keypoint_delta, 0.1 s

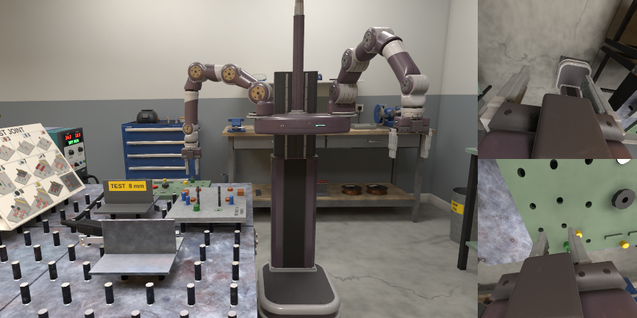R -242 382 1601, 0 100 0, -100 0 2, 38. L 560 202 1056, 0 100 0, -100 0 3, 94. Base. Camera 481, 0 19 98, 100 2 0

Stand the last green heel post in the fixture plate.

R491509552499500502499500502 L500500500
